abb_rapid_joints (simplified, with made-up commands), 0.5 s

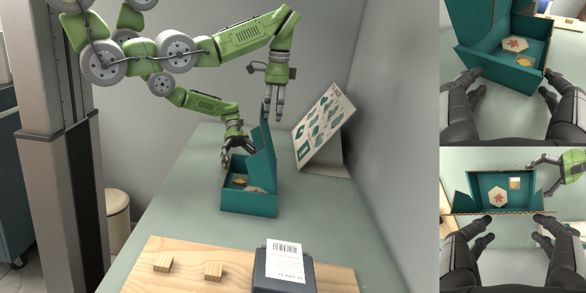R joints -29 20 67 25 57 -144 -4, 545 58 1091, 2 1 -100, 0 100 1, 70, tips 18 -43 147, 18 43 147, -18 43 147, -18 -42 146. L joints 28 -18 47 43 95 -105 15, 468 152 862, 33 -82 -47, -93 -37 0, 100, tips 19 58 147, 18 -58 147, -18 -58 147, -18 57 147. Torso joints 810. Base. Camera 508 -888 1381, -11 91 -41, 99 15 7
T_ROB_R: MoveAbsJ [-28.8,19.7,66.8,25.5,56.5,-143.6,-4.5], v10, fine, tool0;
T_ROB_R: g_MoveTo 70.1;
T_ROB_R: Set_thumb [18.1,-43.0,146.6];
T_ROB_R: Set_index [18.4,43.1,146.8];
T_ROB_R: Set_middle [-18.4,42.9,146.5];
T_ROB_R: Set_ring [-18.4,-42.5,146.3];
T_ROB_L: MoveAbsJ [27.7,-17.6,47.0,43.2,94.9,-105.1,15.2], v10, fine, tool0;
T_ROB_L: g_MoveTo 100.1;
T_ROB_L: Set_thumb [18.8,58.2,146.6];
T_ROB_L: Set_index [18.4,-57.9,146.6];
T_ROB_L: Set_middle [-18.4,-57.8,146.7];
T_ROB_L: Set_ring [-18.4,57.5,147.0];
Set_torso [809.9];
Set_base [0.0,0.0,0.0];

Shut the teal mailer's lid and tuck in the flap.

T_ROB_R: MoveAbsJ [-33.7,-3.6,77.5,37.6,57.1,-144.2,0.8], v200, fine, tool0;
T_ROB_R: g_MoveTo 69.9;
T_ROB_R: Set_thumb [18.1,-42.4,146.6];
T_ROB_R: Set_index [18.4,42.8,146.7];
T_ROB_R: Set_middle [-18.4,43.3,146.4];
T_ROB_R: Set_ring [-18.4,-42.8,146.3];
T_ROB_L: MoveAbsJ [27.6,-17.9,48.0,42.2,94.7,-104.7,14.9], v10, fine, tool0;
T_ROB_L: g_MoveTo 99.9;
T_ROB_L: Set_thumb [17.8,58.3,146.6];
T_ROB_L: Set_index [18.4,-58.2,146.6];
T_ROB_L: Set_middle [-18.4,-58.1,146.7];
T_ROB_L: Set_ring [-18.4,56.8,146.3];
Set_base [-0.1,0.0,0.0];
